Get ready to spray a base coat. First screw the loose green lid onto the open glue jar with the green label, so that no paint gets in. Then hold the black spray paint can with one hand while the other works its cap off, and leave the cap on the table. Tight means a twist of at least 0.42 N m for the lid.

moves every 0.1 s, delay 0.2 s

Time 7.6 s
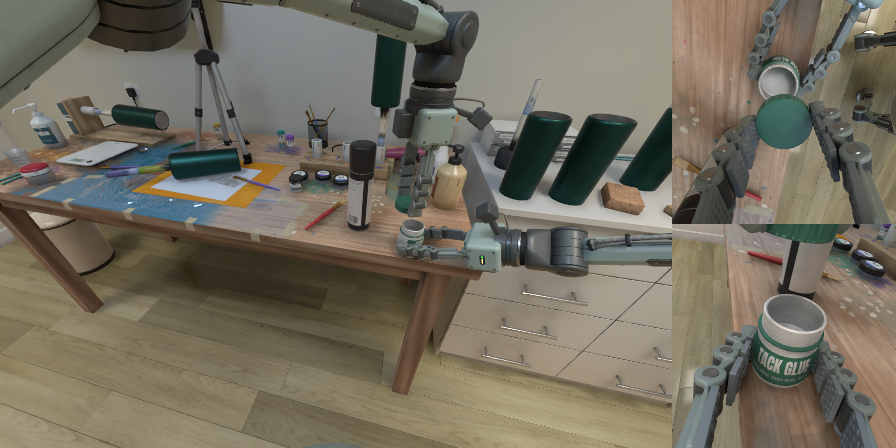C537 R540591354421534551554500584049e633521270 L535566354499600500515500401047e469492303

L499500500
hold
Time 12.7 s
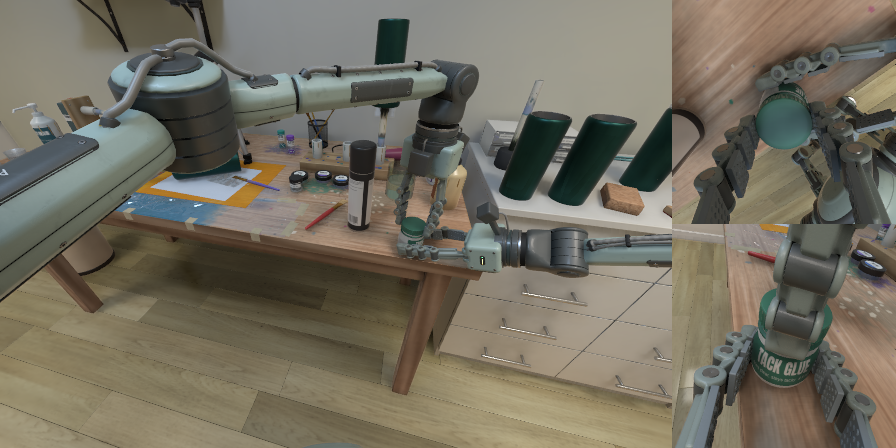C537 R540591354421534551554500584049e633521270 L540578355500600500575500433047e467518312

L501502500500500500514
hold
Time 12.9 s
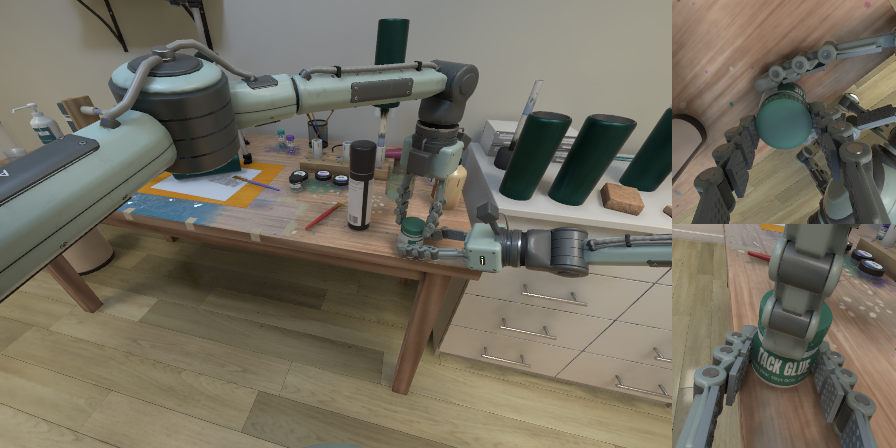C537 R540591354421534551554500584049e633521270 L540578355500600500573500432047e467518312

hold
hold
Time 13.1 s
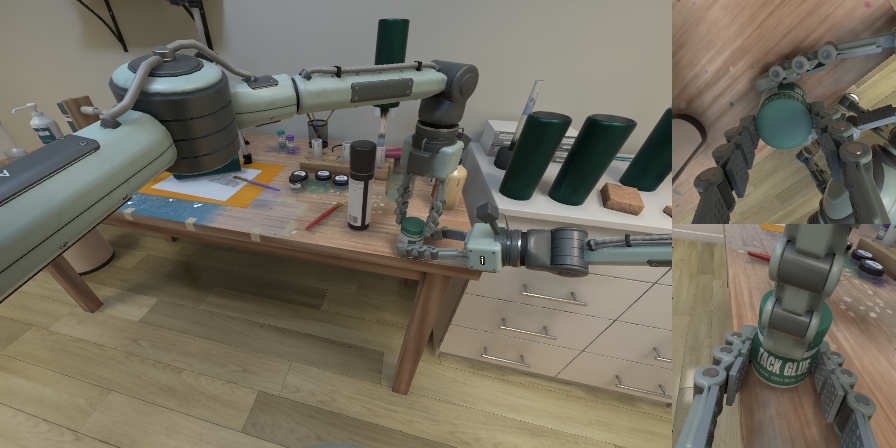C537 R540591354421534551554500584049e633521270 L540578355500600500573500432048e467518312

hold
hold
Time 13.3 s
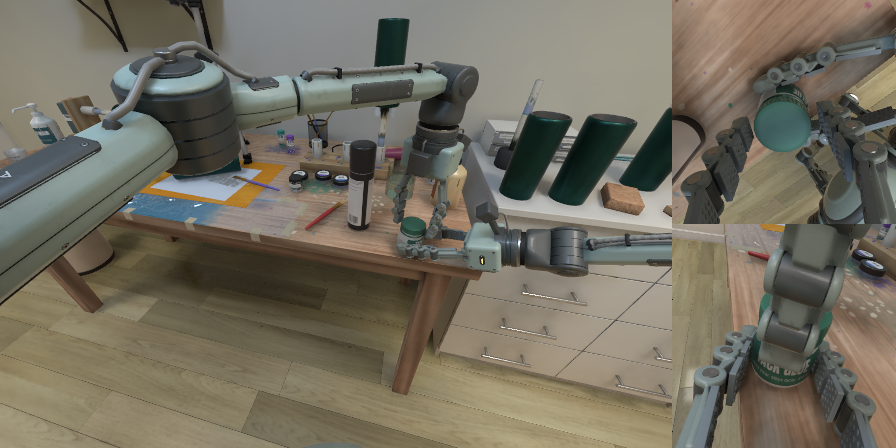C537 R540591354421534550554500584049e633521270 L540579355500600500573500432061e467518312

L500500500500499500500
L500499499500489500500
L500498499500477500500e500495499
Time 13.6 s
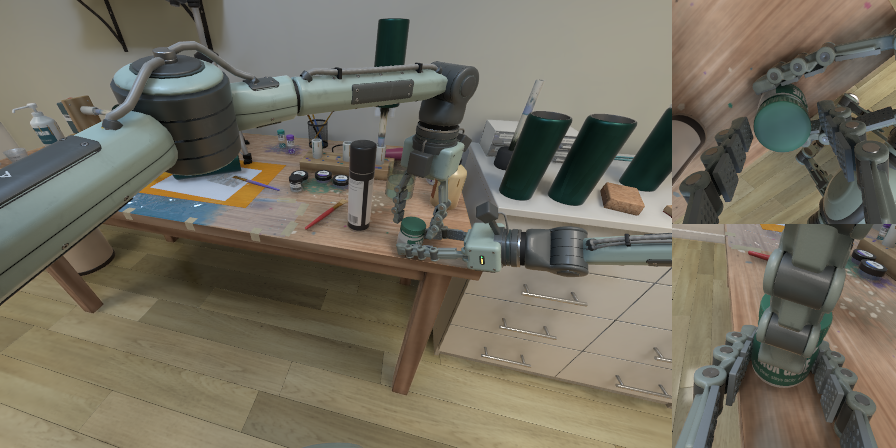C537 R540591354421534550554500584049e633521270 L540579355500600500573500432061e467518312

L499499500500466500500
L500500500500458499500
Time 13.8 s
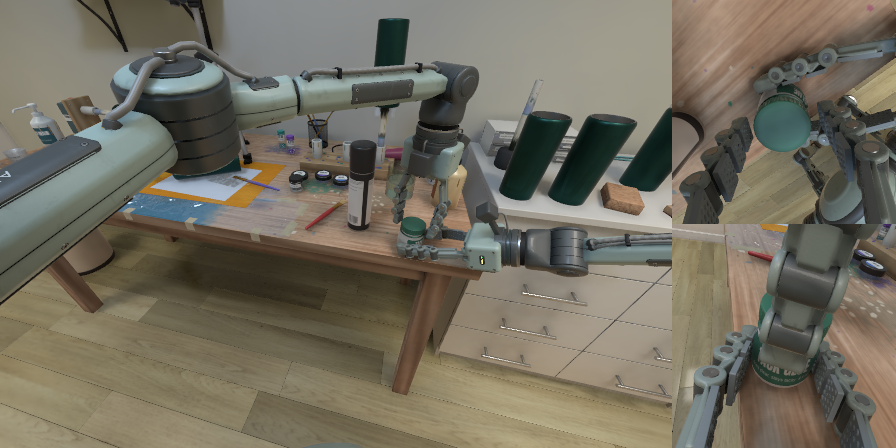C537 R540591354421534550554500584049e633521270 L540579355500600500578500437061e467518312

L500501500501455499500e500496500
L500500500501454500500
